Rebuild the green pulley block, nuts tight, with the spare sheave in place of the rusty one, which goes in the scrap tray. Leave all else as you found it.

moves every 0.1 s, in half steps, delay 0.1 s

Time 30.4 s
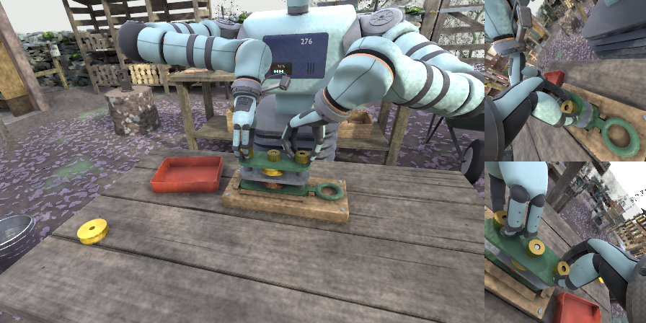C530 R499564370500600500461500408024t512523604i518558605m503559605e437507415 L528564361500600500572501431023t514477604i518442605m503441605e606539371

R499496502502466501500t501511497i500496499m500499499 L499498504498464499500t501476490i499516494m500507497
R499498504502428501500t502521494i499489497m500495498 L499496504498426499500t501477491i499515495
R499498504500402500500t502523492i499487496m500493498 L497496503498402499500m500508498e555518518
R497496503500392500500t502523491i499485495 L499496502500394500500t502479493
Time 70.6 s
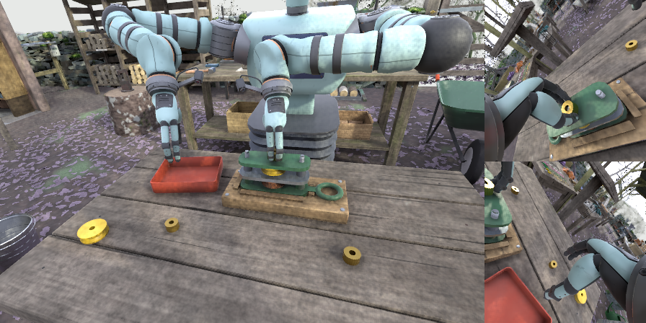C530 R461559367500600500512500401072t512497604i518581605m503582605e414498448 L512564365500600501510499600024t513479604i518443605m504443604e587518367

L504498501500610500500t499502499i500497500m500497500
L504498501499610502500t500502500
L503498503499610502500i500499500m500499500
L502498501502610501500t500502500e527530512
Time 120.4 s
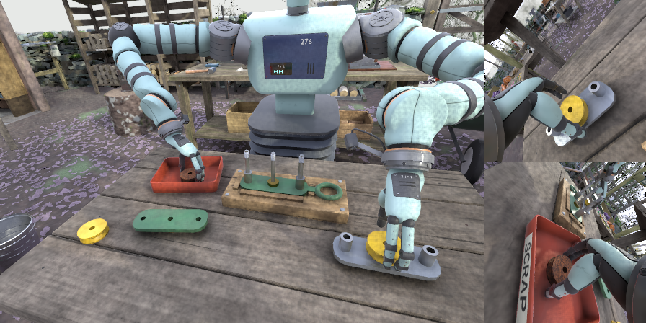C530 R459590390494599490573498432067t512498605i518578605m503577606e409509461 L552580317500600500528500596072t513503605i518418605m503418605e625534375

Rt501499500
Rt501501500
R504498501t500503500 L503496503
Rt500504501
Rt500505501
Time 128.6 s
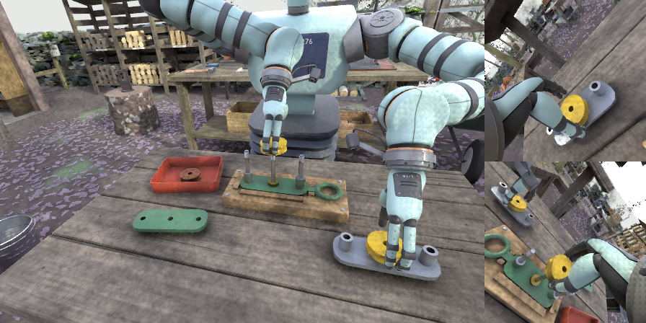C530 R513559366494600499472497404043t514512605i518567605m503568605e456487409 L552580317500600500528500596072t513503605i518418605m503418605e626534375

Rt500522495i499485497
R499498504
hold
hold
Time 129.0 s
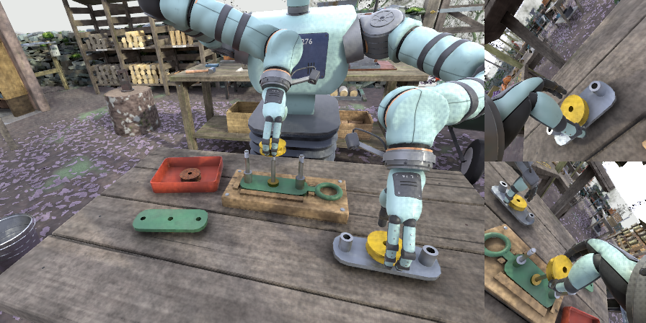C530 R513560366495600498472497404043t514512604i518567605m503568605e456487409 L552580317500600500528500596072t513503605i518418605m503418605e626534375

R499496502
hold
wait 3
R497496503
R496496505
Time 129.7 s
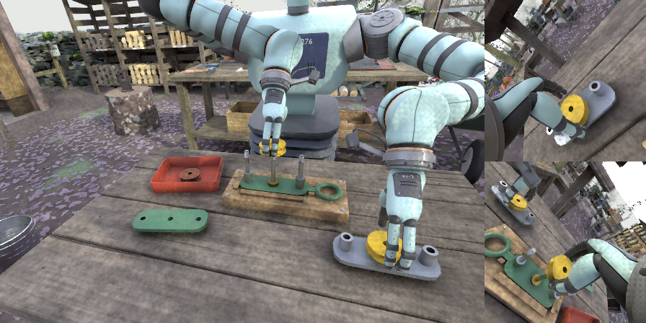C530 R513560366495600498472497404043t514512604i518567605m503568605e456487409 L552580317500600500528500596072t513503605i518418605m503418605e626534375

hold
hold
hold
R502498501502500504500
R503500503502500510500t500521496
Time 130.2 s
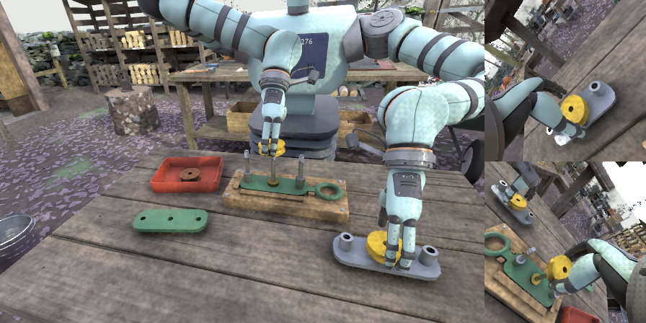C530 R513560366495600499472497404043t514512604i518567605m503568605e455487410 L552580317500600500528500596072t513503605i518418605m503418605e626534375

R505502504
R502502504502500504500
R500506503
R500508503
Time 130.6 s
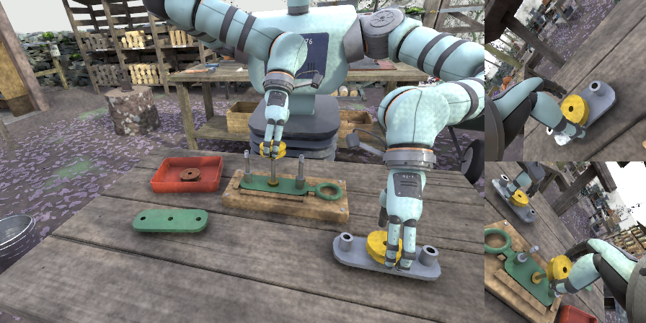C530 R513561366489599500473497404043t513512604i518567605m503568605e459487408 L552580317500600500528500596072t513503605i518418605m503418605e626534375

R497510503
R497512503
R499514504
R500512503
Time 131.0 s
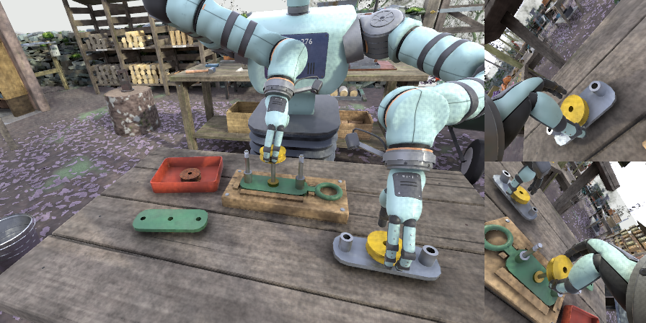C530 R513564366489599501473498404043t513512604i518567605m503568606e459489407 L552580317500600500528500596072t513503605i518418605m503418605e626534375

hold
hold
hold
R497498503
R497492503499500502500
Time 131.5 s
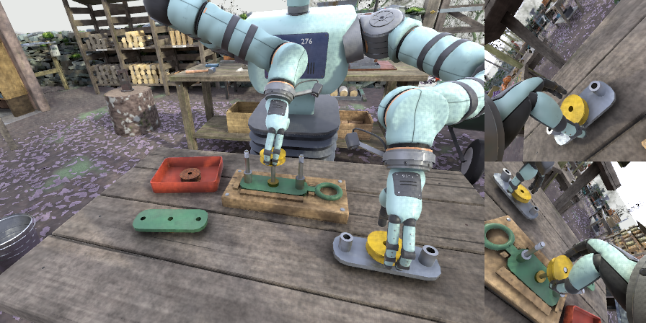C530 R513566366489599500473497404043t512512604i517567605m503568605e459490407 L552580318500600500528500596072t513503605i518418605m503418605e625534375

R500492503500500503500
hold
R500496503
R500500503
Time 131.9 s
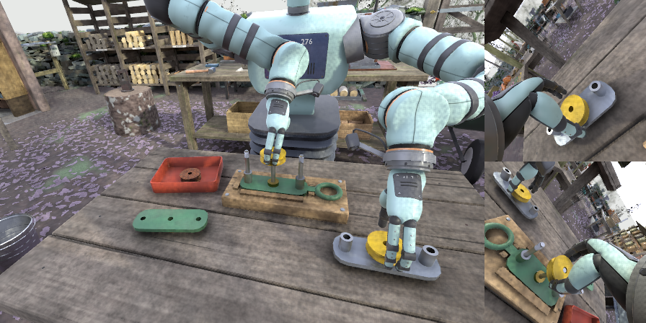C530 R513565366488599501472497404043t513512604i518567605m503568606e460489407 L552580317500600500528500596072t513503605i518418605m503418605e626534375

R500502503
R499502502
hold
hold
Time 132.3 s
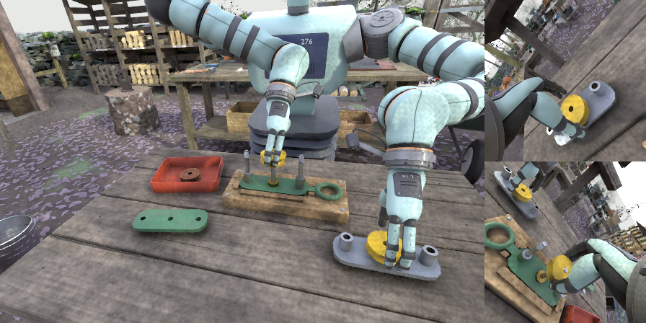C530 R514566366488599501473497404043t513512604i518567605m503568606e460490406 L552580317500600500528500596072t513503605i518418605m503418605e626534375

R499496504
hold
hold
R497502503498500499500 L499506502
R497508503 L499518504t500498500i500503500m500503500
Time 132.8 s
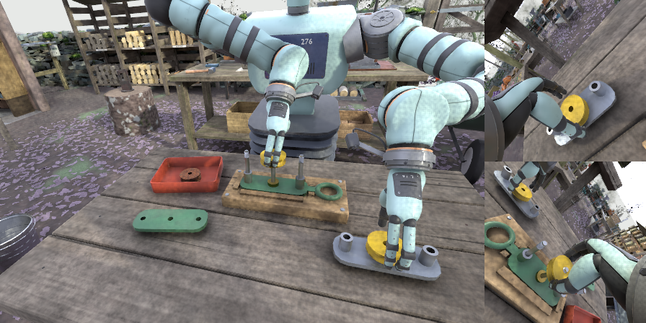C530 R513567366488599501473497404043t513512604i518567605m503568606e460490406 L552580317500600500528500596072t513503605i518418605m503418605e626534375

R499514504 L499524504t500497500i500502500m500501500
R500518503 L499526502t500490501i500506501m500504500
R500518503 L500522503t500499500i500501500m500501500
R497518503 L500514503t500494500i500505500m500503500
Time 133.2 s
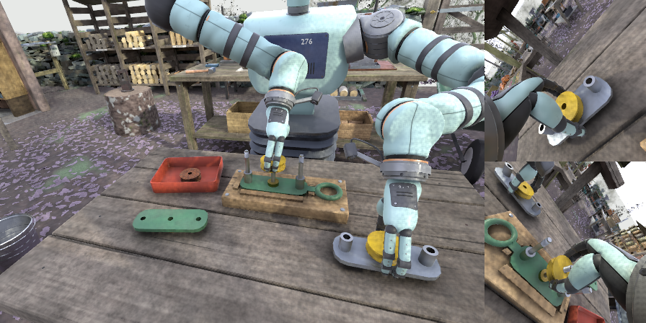C530 R513570366489599500472497404043t513512604i518567605m503568606e460493406 L552586317500600500528500596067t513500605i518421606m503420605e625537376

R497518503 L497506503t500502499i500499499
R500520503 Lt500498500i500503500m500505500
R499520502 L500496503500498500500t500497500i500504500m500505500
R497518503 L500496503t500496500m500505500
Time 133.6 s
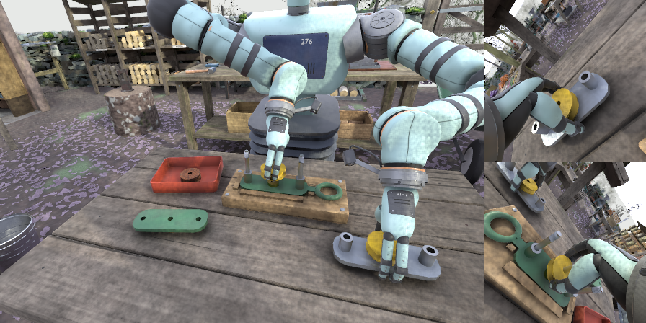C530 R513576366488599500473497404043t513512604i518567605m503568606e461496404 L552588317500600500528500596061t513497605i518424605m504423605e625539376

R499514504 Li500504500m500505500
R499510504t501517498i500490499m500494498 Lt500497500i500502500m500502500
R500504503t500506500i500496500m500498500 Lt501488500i500508500m500504500
R499500502t500499500i500501500m500501500 Lt501480498i500513499m500506499
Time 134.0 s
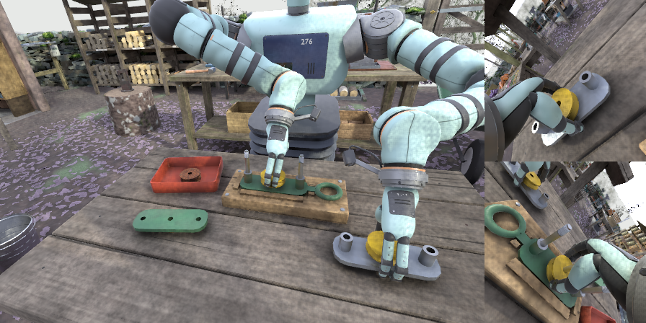C530 R513580366488599500473497404043t513512604i518567605m503568605e461499404 L552588317500600500527500596056t513495605i518426605m504426605e625539376

Rt500499500i500501500m500502500 L500490503t501479498i499514499m500507499
Rt500499500i500502500m500502500 L499484502t501478497i499516499m500509499
Rt500498500i500502500m500503500 L499480502m500510499
Rt501495500i500506500m500505500 L497478503
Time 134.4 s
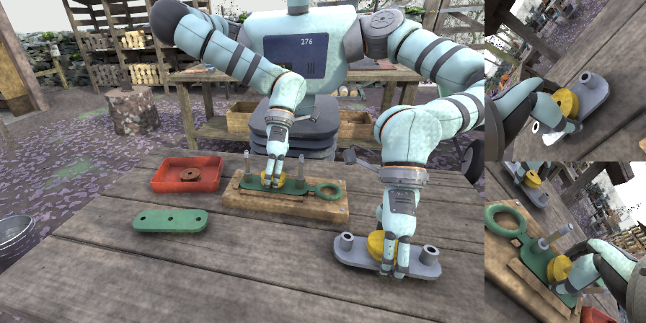C530 R513580366488599500473497404048t512509604i518569605m503570605e461500404 L553588317500600500527500596054t513493605i517427605m503426605e625538376

Rt501490500i500510500m500508500
Rt501490500i500507500 L497486503
R499496504t500495500m501504500
Rt499500500
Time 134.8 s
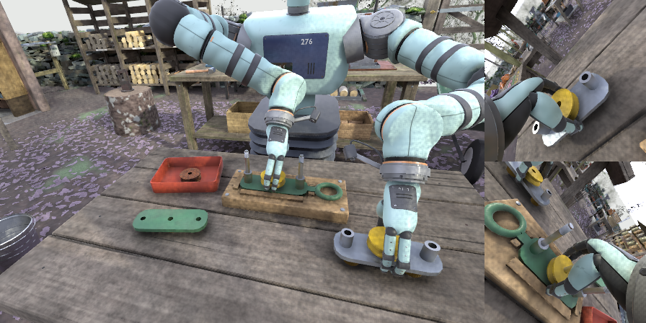C530 R513580366488599500473497404064t513501604i518577605m503577606e461500404 L552586317500600500527500596054t513494605i517428606m503427605e625537376

Rt500502500
hold
hold
L497492503
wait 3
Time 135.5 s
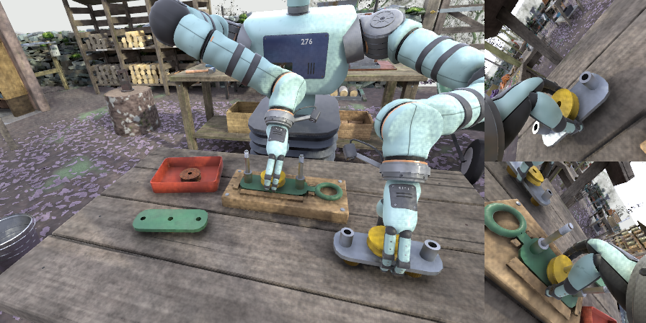C530 R513580366488599500473497404064t513501604i518577605m504578606e461500404 L552585317500600500527500596054t513494605i517428606m503427605e625537375

R499484504t500496500i500504500m500504500 L499484504
R499468504 L499474504
R499456504 L498462506
R500448503 L498452506
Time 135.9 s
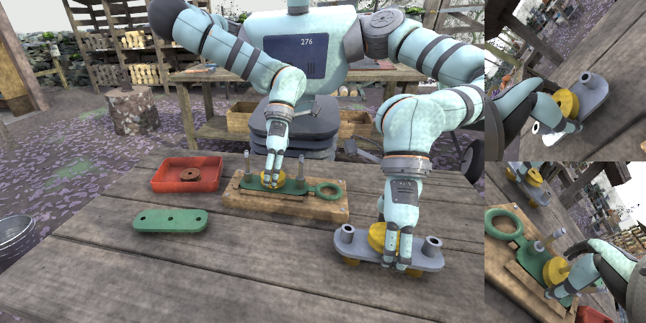C530 R513576366489599500473497404071t513498604i518581605m504581606e461497404 L552583318500600500527500596054t513494605i517428606m503427606e625536375

R500444503 L495440506
R497444503 L491430511
R497446503 L487424518
R492448501 L482424524
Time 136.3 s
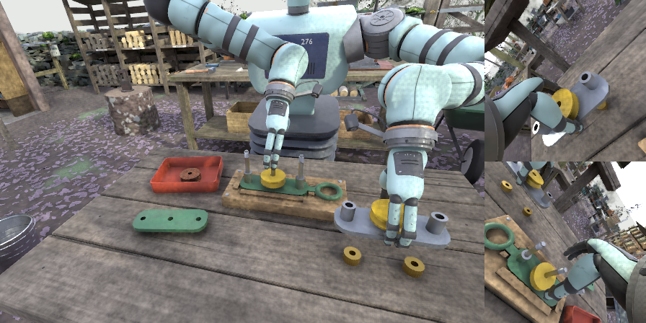C530 R513564366489599500473497404072t513497604i518581605m504581606e460489407 L551570319500600500527500596053t513494605i517428606m503427606e625530374

R465460492500496497500 L474430533
R436472480500494494500 L465442541
R414486472500492494500 L455460551
R404494468501490496500 L451476558
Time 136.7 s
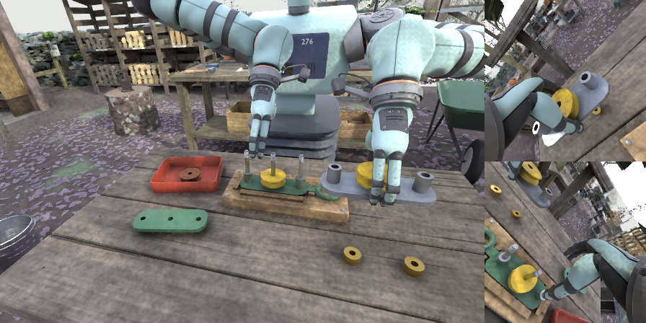C530 R504557362491600500476498403072t513497604i518581605m504582606e451486412 L545557327500600500527500596053t513494605i517428606m503427606e623523372

R402496467501490496500 L452486559
R401496466500490494500 L454492561
R402496467498490496500 L453492562500502500500t500477497i500514499
R402498467498490496500 L451492561
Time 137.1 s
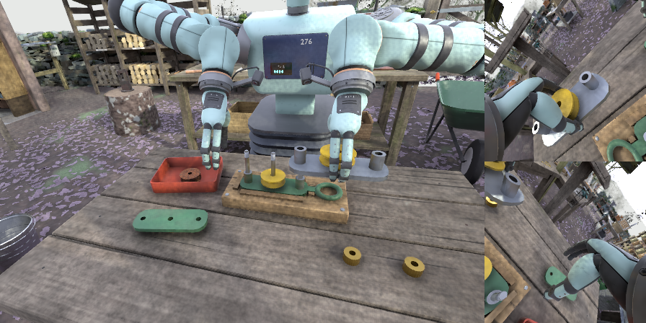C530 R482557354495600500483499401072t513497604i518581605m504582606e433492422 L534556339500600500528500596053t513494605i517428606m503427606e616521370

R402506467500490494500 L451494561
R407520468501490496500 L451494561
R428546476500492497500 L453494562
R453570484 L454496561
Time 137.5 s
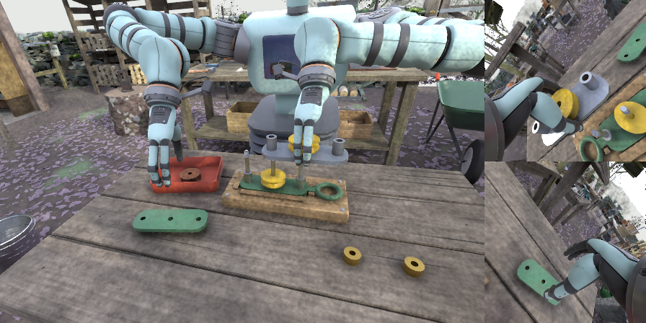C530 R461561347499600500491500400072t513497604i518581605m504582606e424499431 L523556353500600500528500596054t512494605i518428606m503427606e606519367

R478576492498498499500e501542490 L458496556
R496568499 L463498550
R503548503 L472504539
R505532504 L482510527
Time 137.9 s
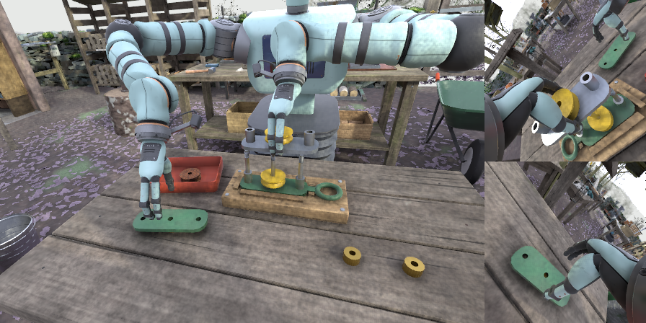C530 R456577345501600500492500400072t513497604i518581605m504582606e423507430 L514557364500600500528500596054t512494605i518428606m503427606e594516367

R503512503 L493508515
R503500503 L500504506
L503500503
R503496503 L503498503
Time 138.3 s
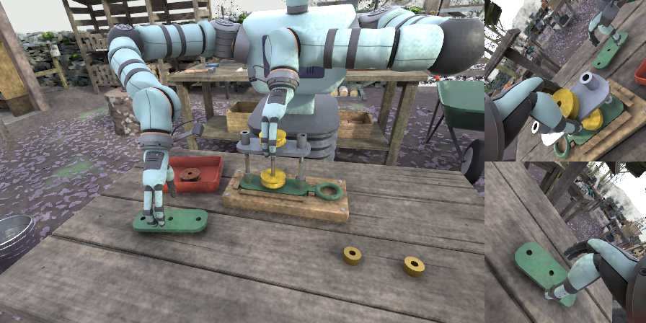C530 R456580345500600500492500400072t513497604i518581605m504582606e423510429 L512560366500600500528500596054t512494605i518428606m503427606e590517367

hold
L502496501
hold
hold
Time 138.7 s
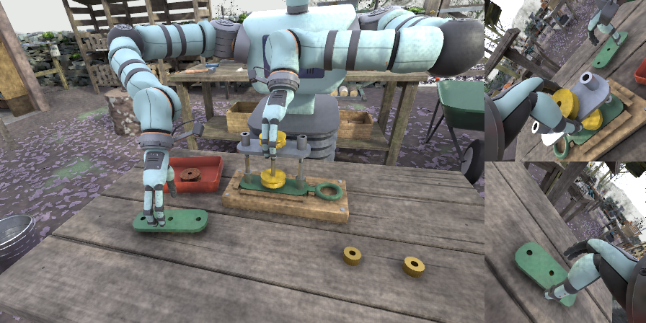C530 R456580345500600500492500400072t513497604i518581605m504582606e423510429 L512560366500600500528500596054t512494605i518428606m503427606e591517367

L503494503
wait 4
R503496503 L503494503
R504496501 L504494501
hold
R503496503
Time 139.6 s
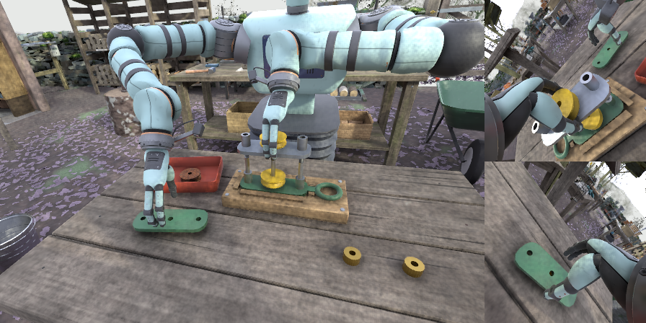C530 R457580345500600500492500400072t513497604i518581605m504582606e423510429 L512561366500600500528500596054t512494605i518428606m503427606e591517367

hold
hold
L503496503
L503498503500500503500t502477497
L502500501
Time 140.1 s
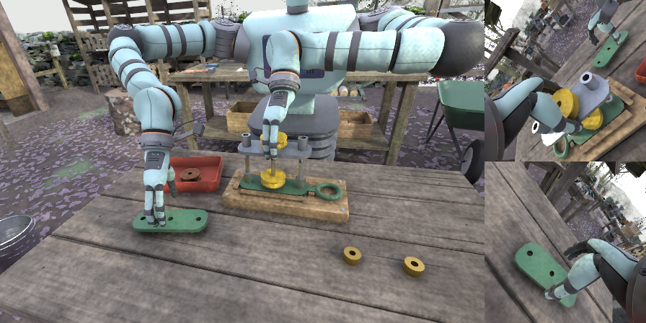C530 R457580345500600500492500400072t513497604i518581605m504582606e423510429 L512561366500600500528500596054t512494605i518428606m503427606e591518367

L502502501500498503500
L502506504
L502508504
L502508501
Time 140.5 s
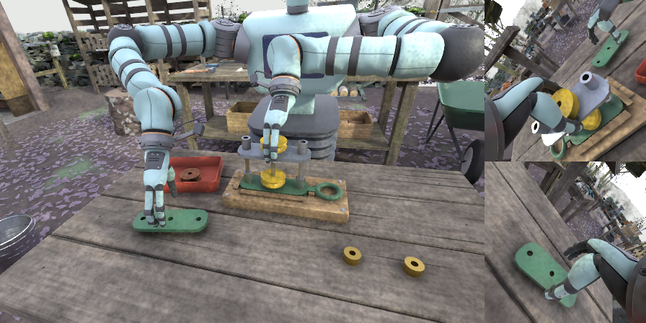C530 R457580345500600500492500400072t513497604i518581605m504582606e423510429 L512563366498600500527500596054t513494605i518428606m503427606e592520367

L502510501
L503510503
L503508503
L503502503
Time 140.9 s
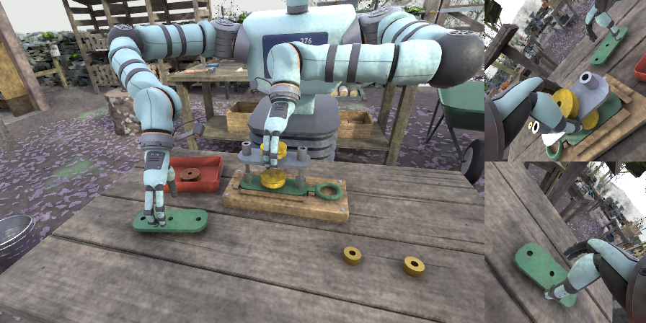C530 R457580345500600500492500400072t513497604i518581605m504582606e423510429 L512567366498600500527500596054t513494605i518428606m503427606e592522367

hold
hold
R503506503 L500500503
R503516503t500503500i500497500m500498500 L502508501502502501500
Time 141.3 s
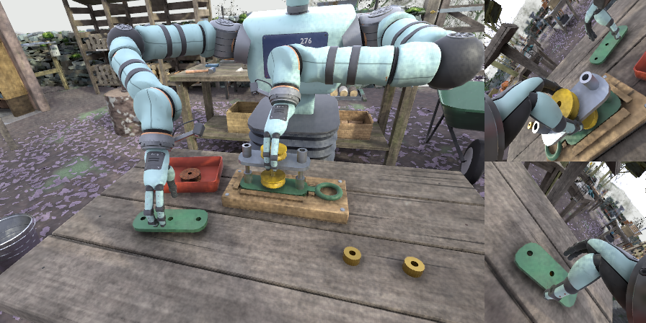C530 R457580345500600500492500400072t513497604i518581605m504582606e423510429 L512568366498600500527500596054t513494605i518428606m503427606e592523367

R502524501500502500500t500504501m500499500 L502514501
R502526501t500511501i500493501m500497500 L503516503e503528503
R502522504t500501500i500499500m500500499 L503518503e502528504
R502514504t500506501i500495501m500498500 L502518501e500522503
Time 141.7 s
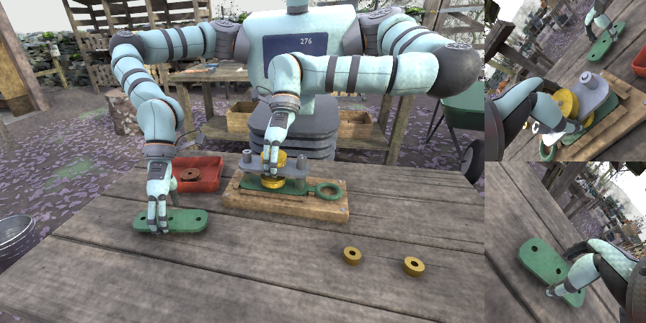C530 R457587345501600500491500400063t513503605i518577606m504580606e424514428 L512572366498600501528500596054t513494605i518428606m503427606e592527368

Rt500497499i500500499m500498500 L500514503e500514503
R503500503500498500500t500501499i500496499m500495500 L502512504t501483498i500511499m500506498e500510503
Ri500497500m500495500 L503504503t500494500i500504500m500502500
Rt500503500i500494500m500495500 Lt500501500i500499500m500499500
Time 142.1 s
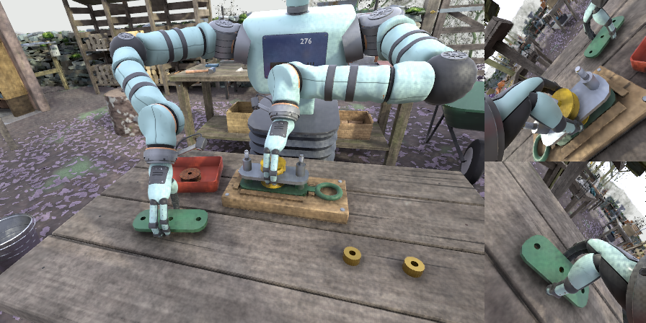C530 R457588345500600500492500400060t513503605i518574605m504577605e424515428 L512576366498600501528500596054t513494605i518428605m503427605e592531368

Rt500505500i500499500m500495500 Lt500501500i500499500m500499500
R502496501t500501500m500495500 L502498501t500502500i500498500m500498500
Rm500498500 Lt500502500i500498500m500498500
Rt500508500i500493500m500498500 Lt500505500i500495500m500495500
R502490501t501518499i499488499m500495499 Li500496500m500496500
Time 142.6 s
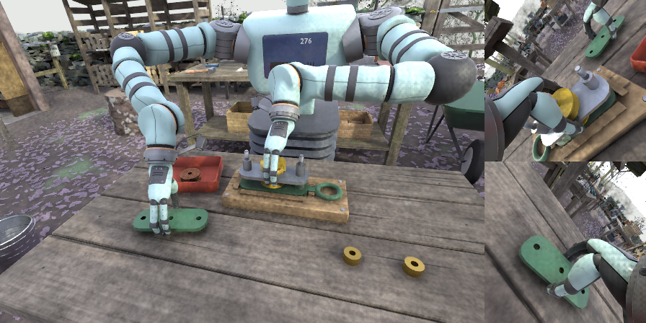C530 R457588345501600500492500400057t513503604i518573605m504572605e424515428 L512577366498600501528500596059t513497605i518425605m503425605e593531368

R502484501t501525498i499484499m500493499 Lt500503500
R503480503
R503482503t501524497i500484499m500491499
R502486501
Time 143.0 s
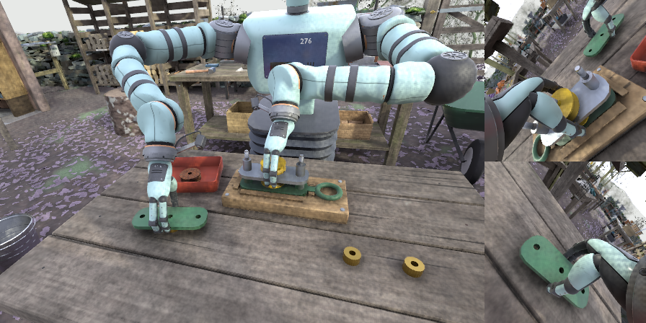C530 R457586345501600500492500400054t513506605i517571605m504572605e424514428 L512577366498600501528500596067t513501605i518421605m503421605e593531368

hold
hold
hold
L503484503
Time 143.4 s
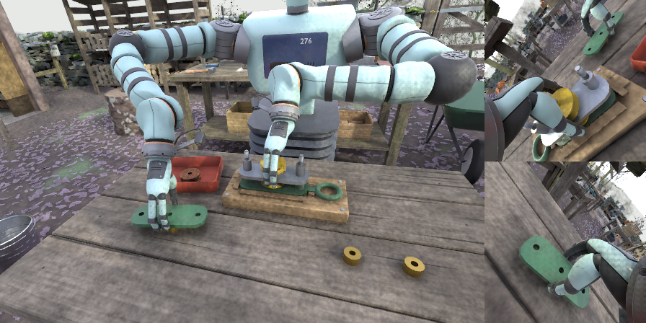C530 R457585345501600500492500400054t513506605i518571605m504572605e423513428 L512577366498600501528500596067t513501605i518421605m503421605e593531368

L503470503
L500458503
R502494504 L500450503
R502484504 L503446503
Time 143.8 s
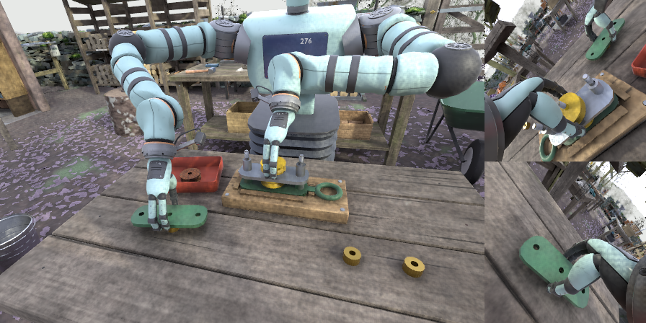C530 R457585345501600500492500400054t513506605i518571605m504572605e423513428 L512570366498600501528500596067t513501605i518421605m503421605e592527368

R503468503 L504446501
R506448502 L512452492
R510432503 L525460479500504500500t500498500i500502500m500503500
R518418507502502501500e503454503 L545472459500508500500t500492500i500508500m500508500
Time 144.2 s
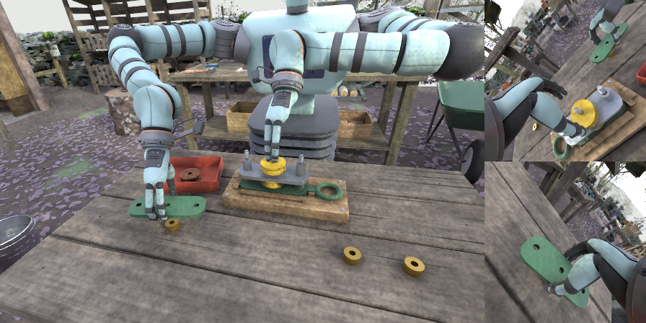C530 R457577345501600500492500400054t513506605i518571605m504572605e423510429 L514559364498600501529500596067t513501605i518421605m503421605e593519367

R528408510e507448501 L563484441498510499500t500489500i500511500m500512500
R545414518500504500500e510450501 L572492433498510499500t500489500i500511500m500511500
R563428525500508500500 L574496431500512500500t500497500i500504500m500505500
R578454532500508500500 L574498431498512499500t500497500i500503500m500503500
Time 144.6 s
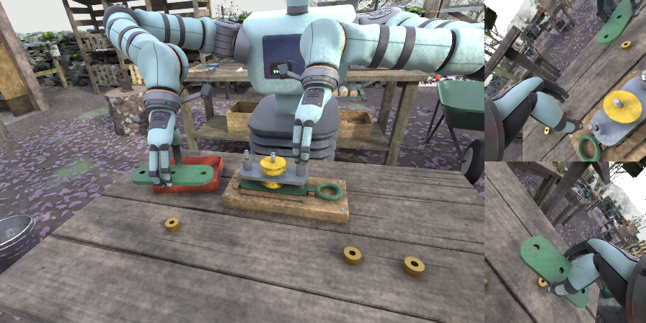C530 R465560348500600500489500401054t513506605i518571605m504572605e424499431 L527557351498600501536500593045t513490605i518432606m503433605e609520368

R588476535500508500500 L572498430498512499500t500499500
R591490535500510500500 L572498430498512499500t500492499i500506499m500503499
R591496535500510500500 L572498430498512499500t500497500i500501500m500501500
R592496536500510500500 L572498430498512499500t500493499i500505499m500503499
